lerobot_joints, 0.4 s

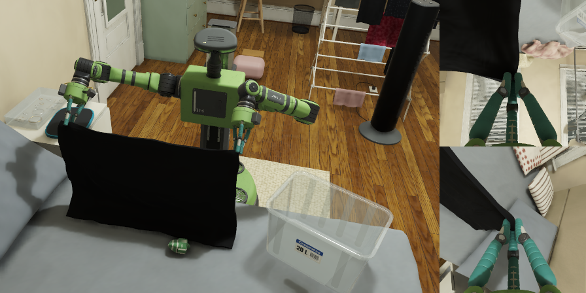R joints 129 75 -99 94 -95 69 -70, 573 -437 403, 79 0 -61, 61 0 79, 10. L joints 110 47 -74 110 67 -89 90, 572 189 404, 79 0 -61, -31 86 -40, 8. Torso joints 375. Camera 1692 280 1222, -80 -11 -58, -18 98 6
{"right_j1.pos": 128.8, "right_j2.pos": 74.9, "right_j3.pos": -98.5, "right_j4.pos": 93.6, "right_j5.pos": -95.2, "right_j6.pos": 68.8, "right_j7.pos": -70.0, "right_grip.pos": 10, "left_j1.pos": 109.8, "left_j2.pos": 47.4, "left_j3.pos": -74.4, "left_j4.pos": 110.2, "left_j5.pos": 66.9, "left_j6.pos": -88.9, "left_j7.pos": 90.3, "left_grip.pos": 8, "t1.pos": 375.5}

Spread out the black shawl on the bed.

{"right_j1.pos": 130.3, "right_j2.pos": 81.9, "right_j3.pos": -97.1, "right_j4.pos": 102.7, "right_j5.pos": -91.3, "right_j6.pos": 84.5, "right_j7.pos": -69.1, "right_grip.pos": 6, "left_j1.pos": 109.1, "left_j2.pos": 51.1, "left_j3.pos": -72.1, "left_j4.pos": 120.3, "left_j5.pos": 79.9, "left_j6.pos": -97.8, "left_j7.pos": 96.9, "left_grip.pos": 5, "t1.pos": 375.5}
